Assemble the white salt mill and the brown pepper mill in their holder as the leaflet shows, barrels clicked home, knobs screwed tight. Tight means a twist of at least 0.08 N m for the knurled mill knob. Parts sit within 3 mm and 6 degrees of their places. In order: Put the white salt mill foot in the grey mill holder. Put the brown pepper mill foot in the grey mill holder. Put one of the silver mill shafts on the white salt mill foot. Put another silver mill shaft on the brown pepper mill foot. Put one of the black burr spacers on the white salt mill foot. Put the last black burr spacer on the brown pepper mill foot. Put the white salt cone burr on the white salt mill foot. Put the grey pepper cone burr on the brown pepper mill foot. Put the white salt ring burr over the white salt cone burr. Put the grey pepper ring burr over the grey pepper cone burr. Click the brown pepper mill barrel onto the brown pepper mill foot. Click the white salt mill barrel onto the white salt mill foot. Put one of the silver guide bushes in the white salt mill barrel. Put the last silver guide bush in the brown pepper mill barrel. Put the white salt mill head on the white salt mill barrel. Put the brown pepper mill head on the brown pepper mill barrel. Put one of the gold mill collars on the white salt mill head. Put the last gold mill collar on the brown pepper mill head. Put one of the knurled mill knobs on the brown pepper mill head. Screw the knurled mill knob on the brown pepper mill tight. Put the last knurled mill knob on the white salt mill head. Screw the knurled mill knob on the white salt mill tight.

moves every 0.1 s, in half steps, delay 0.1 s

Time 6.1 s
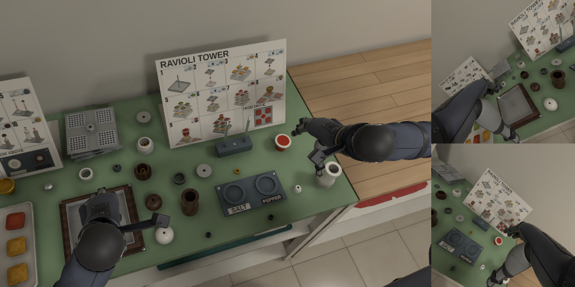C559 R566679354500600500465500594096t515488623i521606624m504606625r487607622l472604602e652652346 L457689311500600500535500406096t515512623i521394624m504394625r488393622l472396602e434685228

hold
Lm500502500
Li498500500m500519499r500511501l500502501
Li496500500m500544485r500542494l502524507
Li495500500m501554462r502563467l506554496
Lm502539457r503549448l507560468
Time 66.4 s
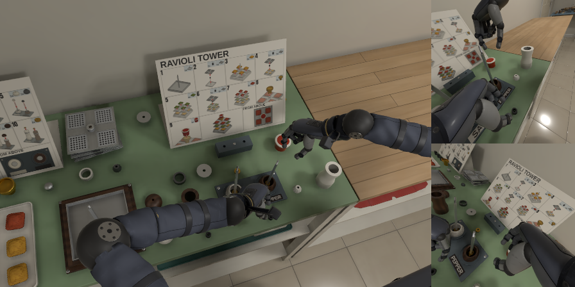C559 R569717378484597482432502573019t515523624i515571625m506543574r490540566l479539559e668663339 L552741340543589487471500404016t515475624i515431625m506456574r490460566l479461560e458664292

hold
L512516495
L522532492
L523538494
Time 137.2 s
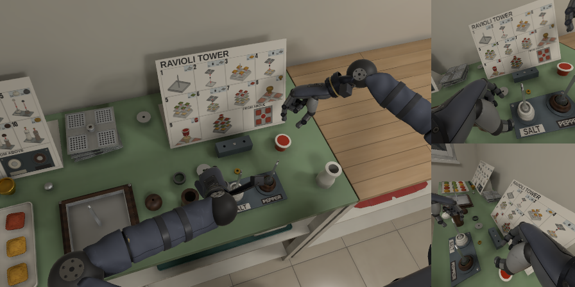C559 R568703394478589461413500549016t515525624i515569626m506543574r490540566l479539559e656665346 L519725350530594517547501412034t515487624i515420625m506456574r490459566l479461560e447672278

L485502513e496492495
L468504527500502500500e494494489
L449506542e489498483
L437510552500504500500e489498483
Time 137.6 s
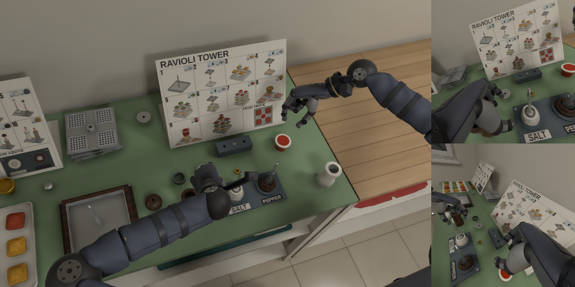C559 R568703394478589461413500549016t515525624i515569626m506543574r490540566l479539559e656665346 L514725354530594516546501411034t515487624i515420625m506456574r490459566l479461560e446671277

L425514559500506500500e488496482
L417514560500504500500
L416526546500504500500
L419536530500506500500
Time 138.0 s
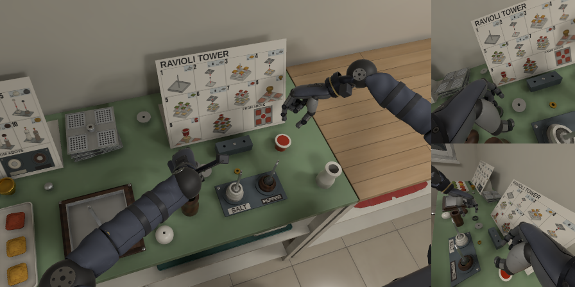C559 R568703394478589461413500549016t515525624i515569626m506543574r490540566l479539559e656665346 L498729366530594515543500410034t515487624i515420625m506456574r490459566l479461560e444671274

L428542510
L444540494500502500500
L460534486500502500500
L474526488
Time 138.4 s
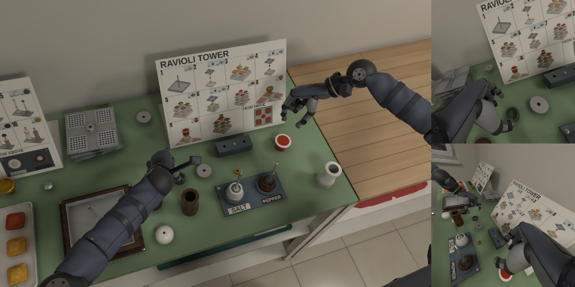C559 R568703394478589461413500549016t515525624i515569626m506543574r490540566l479539559e656665346 L484737368531594513541500409034t515487624i515420625m506456574r490459566l479461560e442674269

L486516493
hold
hold
L502500499
L502502499
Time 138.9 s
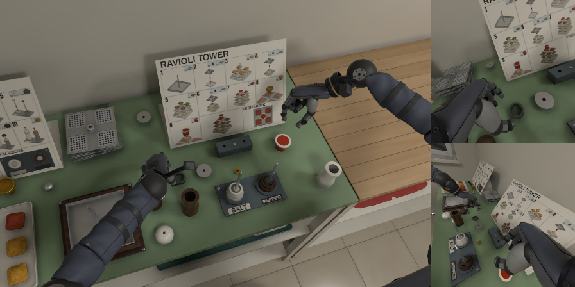C559 R568703394478589461413500549016t515525624i515569626m506543574r490540566l479539559e656665346 L481740366531594513540500408034t515487624i515420625m506456574r490459566l479461560e441676267

L510510502500502500500e504498507
L518520506
L520528509
L519530508
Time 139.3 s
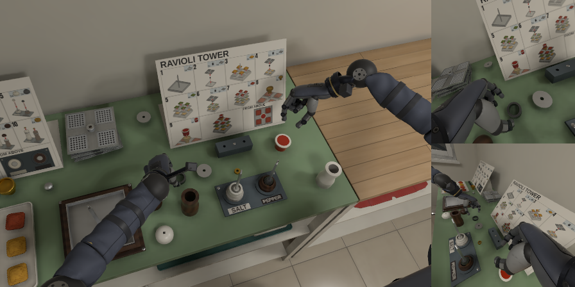C559 R568703394478589461413500549016t515525624i515569626m506543574r490540566l479539559e656665346 L483742367531594513539500408034t515487624i515420625m506456574r490459566l479461560e441676269

L515526506
L507524502
L503520500
L503516500
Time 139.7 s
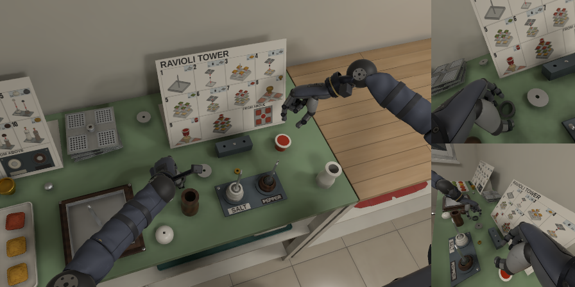C559 R568703394478589461413500549016t515525624i515569626m506543574r490540566l479539559e656665346 L486749368531594513539500408034t515487624i515420625m506456574r490459566l479461560e443680271

hold
L500502500
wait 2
Lt500495500i500505500
hold
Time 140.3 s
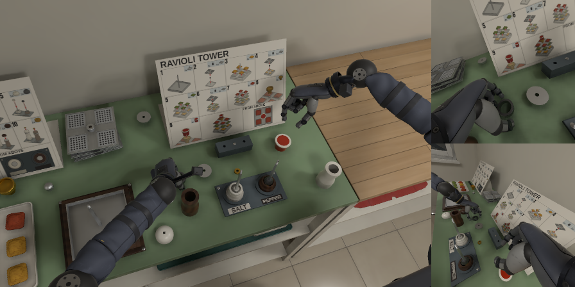C559 R568703394478589461413500549016t515525624i515569626m506543574r490540566l479539559e656665346 L486751368531594513539500408034t515487624i515420625m506456574r490459566l479461560e444681272

Lt500495500i500505500
Lt500496500i500505500
Lt500496500i500505500
Lt500496500i500505500
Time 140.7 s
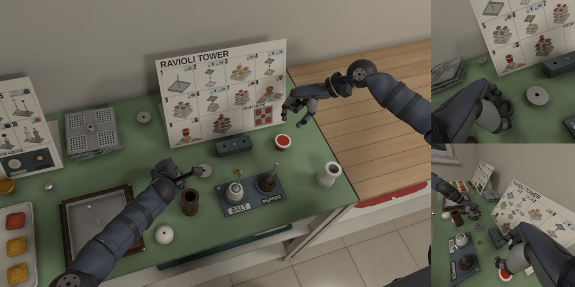C559 R568703394478589461413500549016t515525624i515569626m506543574r490540566l479539559e656665346 L486751368531594513539500408025t515482624i515426626m506456574r490459566l479461560e444681272

Lt500499500i500502500
Lt500495499i501506499m500500499r500500499l500500499
Lt500491498i501510498m500500497r500500497l500500498
Lt500488498i501512498l501500497
L500492500m500500497r500500497
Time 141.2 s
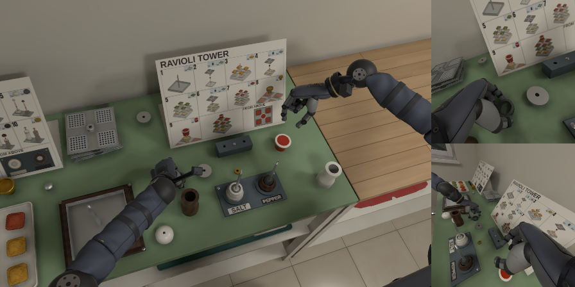C559 R568703394478589461413500549016t515525624i515569626m506543574r490540566l479539559e656665346 L486751368531594513539500408023t515480624i515428626m506456573r490459565l479461559e444681272

L500478500t501488498i501512497m500500497r500500497l501499497
L506462501m500500497r500500497
L514450499m500500497r500500497l500500498e497470503
L524438498m500500497r500500497l500500498
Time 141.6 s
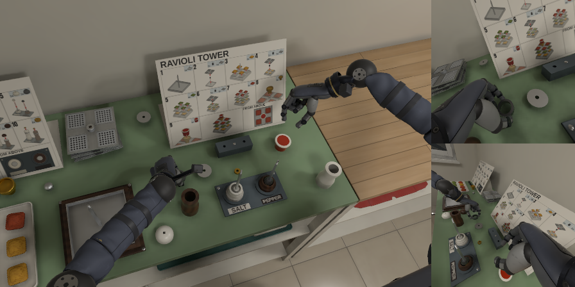C559 R568703394478589461413500549016t515525624i515569626m506543574r490540566l479539559e656665346 L487747368531594513540500408022t515480624i515429625m507456569r490459561l479460555e443679271

L539428497
L549418496m500500497r500499497l500499498
L554410497
Re502500499 L557406497e512454521
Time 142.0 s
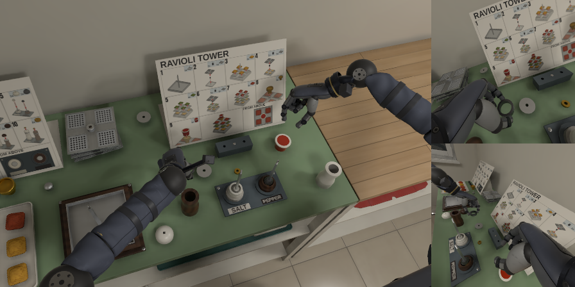C559 R568703394478589461413500549016t515525624i515569626m506543574r490540566l479539559e656665346 L494731368531594513540500408022t515480624i515429625m507456565r490459558l479460553e443672273

L559406496m500499498r499499499l500499499e515452524
L559406496e518452524
L559408496e520452525
L564414496500500500500e527454530
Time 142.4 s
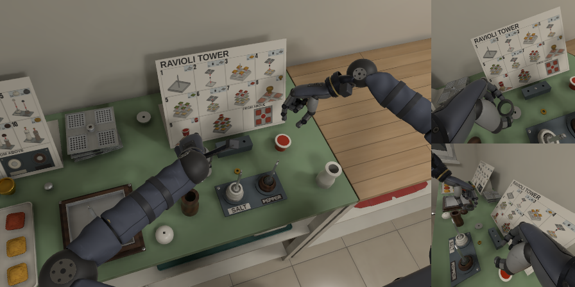C559 R568703394478589461413500549016t515525624i515569626m506543574r490540566l479539559e656665346 L507711367531594513540500408022t515480624i515429625m507455563r490458556l478459551e446662278

L574418496e535454536
L586440494e544462544
L599466494e556468552
L604496495e561482556
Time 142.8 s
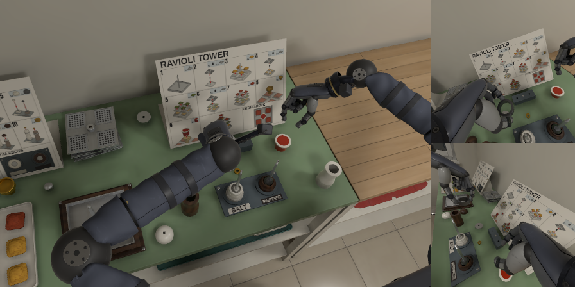C559 R568703394478589461413500549016t515525624i515569626m506543574r490540566l479539559e656665346 L523694366531594514540500408022t515480624i515429625m507455562r490458556l478459551e454653286

L606518496e565496558
L603536493e570506557
L600544493
L576560495
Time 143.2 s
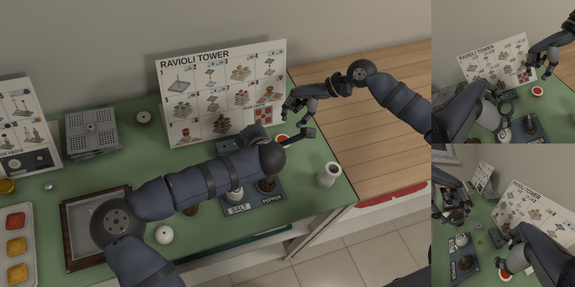C559 R568703394478589461413500549016t515525624i515569626m506543574r490540566l479539559e656665346 L545697365531594513540500408022t515480624i515429625m507455562r490458556l478459551e468651298

L539584497
L510600500e507552512
L497598500e506550508
L497586500e501548504
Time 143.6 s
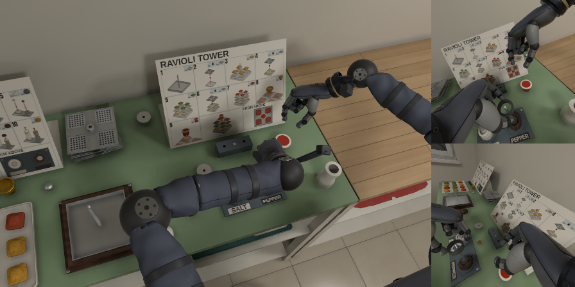C559 R568703394478589461413500549016t515525624i515569626m506543574r490540566l479539559e656665346 L556714364531594513540500408022t515480624i515429625m507455562r490458556l478459551e476660304

L500572500e504542505
L502556499
L499544498
L497526500
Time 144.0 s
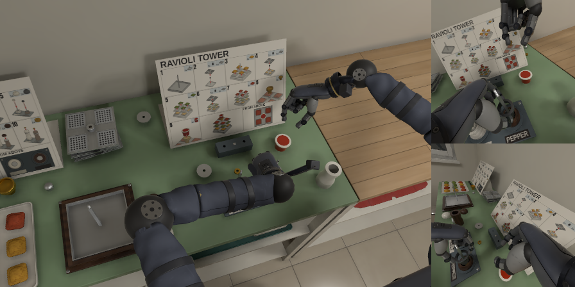C559 R568703394478589461413500549016t515525624i515569626m506543574r490540566l479539559e656665346 L556731364531594513539500408022t515480624i515429625m507455562r490458556l478459551e477669305

L499512498
hold
hold
hold
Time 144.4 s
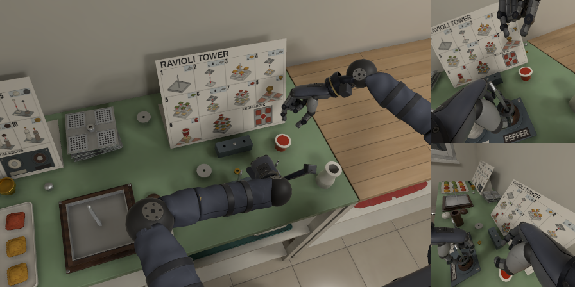C559 R568703394478589461413500549016t515525624i515569626m506543574r490540566l479539559e656665346 L556734364531594513540500408022t515480624i515429625m507455562r490458556l478459551e477672305

L501504502
L501508502498500501500
L501510502
L500510500
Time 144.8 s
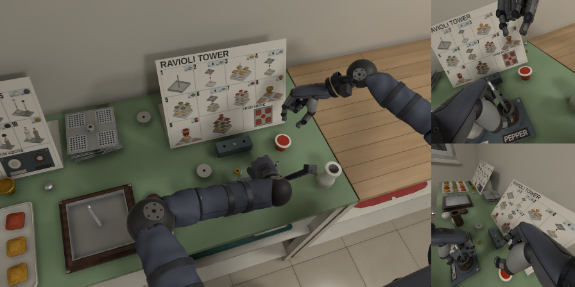C559 R568703394478589461413500549016t515525624i515569626m506543574r490540566l479539559e656665346 L556735364531594513540500408022t515480624i515429625m507455562r490458556l478459551e478672306

L500512500
L499514498
L499516498
L500514500
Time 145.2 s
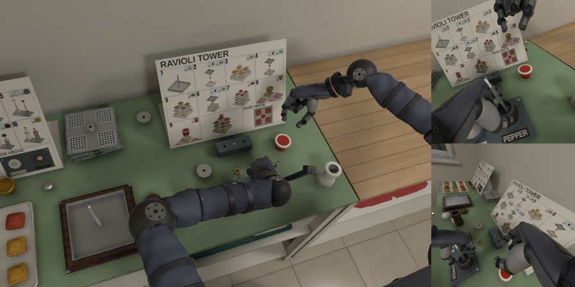C559 R568703394478589461413500549016t515525624i515569626m506543574r490540566l479539559e656665346 L556738365531594513539500408022t515480624i515429625m507455562r490458556l478459551e478674306

L500508500
hold
hold
hold
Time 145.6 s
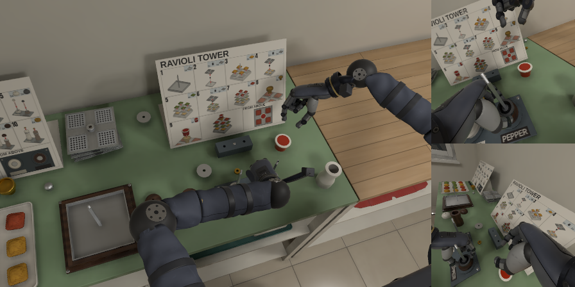C559 R568703394478589461413500549016t515525624i515569626m506543574r490540566l479539559e656665346 L556740364531594513540500408022t515480624i515429625m507455562r490458556l478459551e478675306

Lt501494499i501506499
Lt500499500i500501500
Lt500502500i500499500
Lt500503500i500497500
Lt500504500i500496500
Lt500506500i500493500m500501503r500501502l500501501
Lt500504500m500501506r501503503l501503503
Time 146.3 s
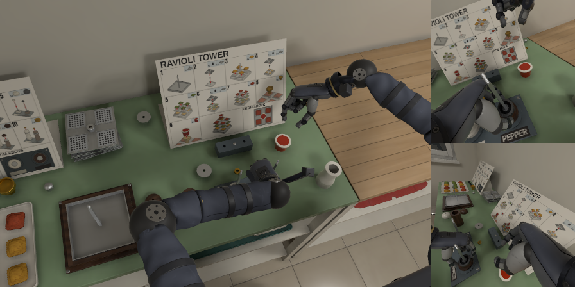C559 R568703394478589461413500549016t515525624i515569626m506543574r490540566l479539559e656665346 L556740365531594513540500408028t515483624i515425625m507455562r490458556l478459551e478675306

Lr500501506l501501505
Lm500500506r500500504l500501503
Lm500500506r500501503l500500502
L500492500r500500502l500500502
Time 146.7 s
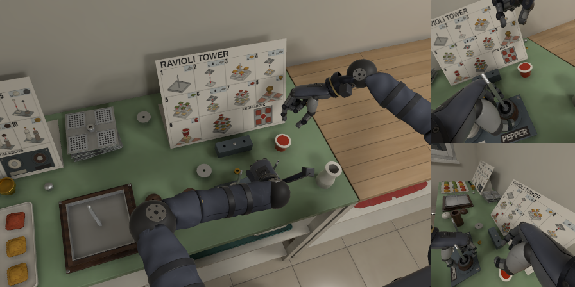C559 R568703394478589461413500549016t515525624i515569626m506543574r490540566l479539559e656665346 L556740365531594513540500408034t515487624i515420625m507456569r490460562l479461556e478675306

L499480498r500500502e497484500
L496466498m500500501r500500502l501500502e494472499
L495454497r500500502e493470498
L493442495l500500502e489464496
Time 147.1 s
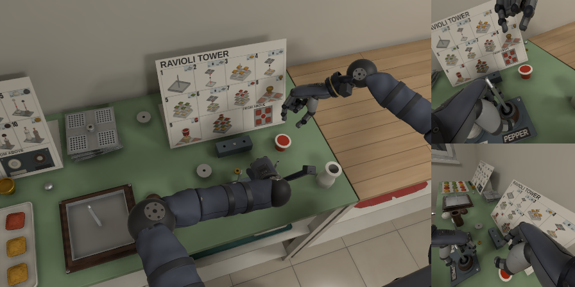C559 R568703394478589461413500549016t515525624i515569626m506543574r490540566l479539559e656665346 L555736364531594513540500408034t515487624i515420625m507456574r490460564l478461558e478672306

L492430496e486456493
L491434495r500500501l500500501e485460491
L492442496
L495464497
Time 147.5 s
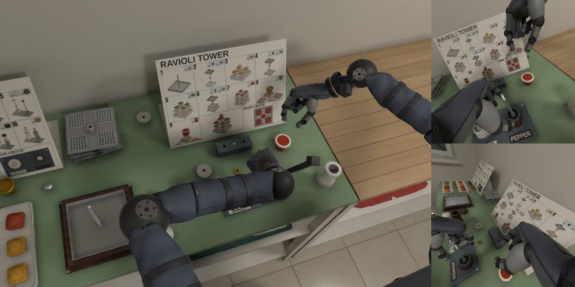C559 R568703394478589461413500549016t515525624i515569626m506543574r490540566l479539559e656665346 L554722364531594513540500408034t515487624i515420625m507456574r490460566l478461559e475664304

L497482500
hold
hold
Li500499500
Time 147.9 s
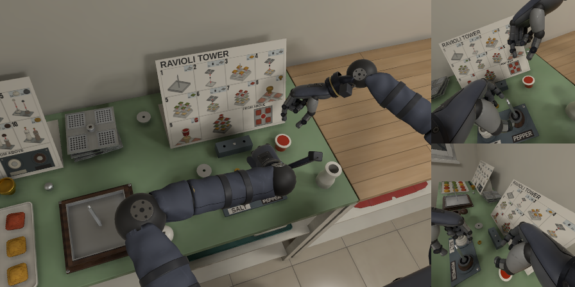C559 R568703394478589461413500549016t515525624i515569626m506543574r490540566l479539559e656665346 L553717363531594513540499408034t515487624i515420625m507456574r490460566l479461560e474661303

Lt500503501i501496501m499500505
L500500500t500510501i503487501m499495523
Lt500518500i505480500m498472544
Lt500520498i506481498m498449542
Lt500515497i506488497m500450524
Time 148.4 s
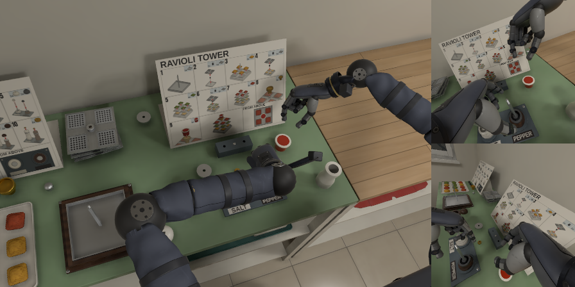C559 R568703394478589461413500549016t515525624i515569626m506543574r490540566l479539559e656665346 L553717363531594513540500408065t515501625i519402626m503441611r490460566l479461560e474661303

L500500500i504496499m503467506
Lm502483500
Li501497499
hold
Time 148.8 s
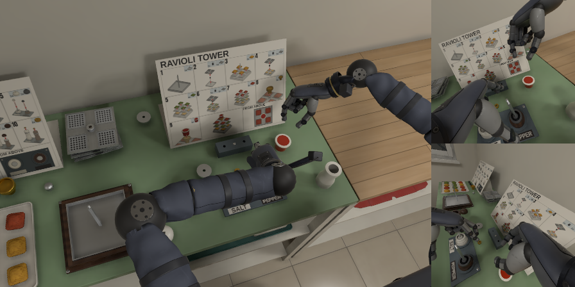C559 R568703394478589461413500549016t515525624i515569626m506543574r490540566l479539559e656665346 L553718363531594513540500408096t515512623i524395625m506396625r490460566l479461560e474661303

hold
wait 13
L496480498t500491502i500503501m500504500
L486458496500502497500t500482502i500512501m500513501
L464446488502504496500m500513500
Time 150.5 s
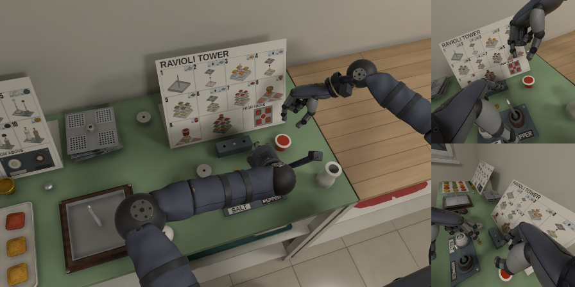C559 R568703394478589461413500549016t515525624i515569626m506543574r490540566l479539559e656665346 L553716363531594513540499408096t515511623i524395625m506395625r490460566l479461560e474661303

L439450480502506496500t500489500i500510499m500512500e438474453
L416464473502506496500i500508500m500505500e420480434
L402480469501508494500i500504500m500505500e414496421
L397492469502508493500t500497500i500501500m500501500e412510409
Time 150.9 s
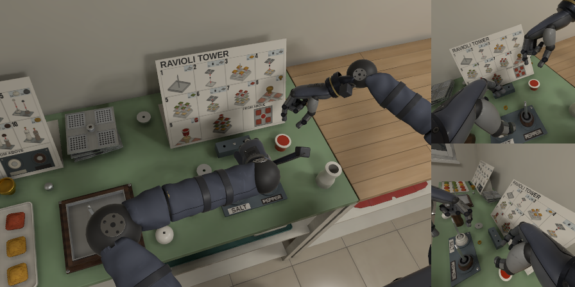C559 R568703394478589460413500549016t515525624i515569626m506543574r490540566l479539559e656665346 L541706359534593513536500407068t515493624i524410625m506410625r490460566l479461560e461656294

L394500468502506493500t500493500i500501500m500503500r500499498l500500499e420516403
L395510467501506494500t500498500i500501500m500501500r500499500l501500500e432518401
L398520467502508496500t500503500m500502500
L403536471502508496500i500501500r500500501
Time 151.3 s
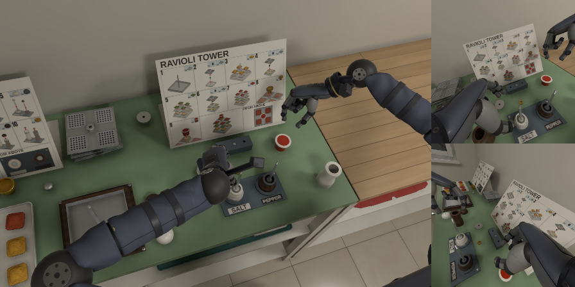C559 R568703394478589461413500549016t515525624i515569626m506543574r490540566l479539559e656665346 L518706352539591512531500405061t515489624i524413626m506412625r490459565l479461559e444659273

L410552473501506494500
L420564475501504494500
L431570479502504496500
L445566483502504496500e490520456
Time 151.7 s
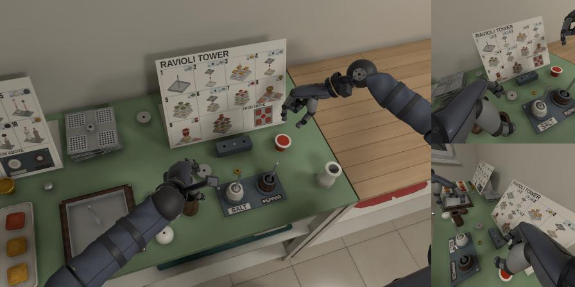C559 R568703394478589461413500549016t515525624i515569626m506543574r490540566l479539559e656665346 L499716346543590511527500404064t515493624i524413626m506413625r490459566l479461560e435666253

L455558486500504497500
L466544490500504497500
L474532493
L486518496
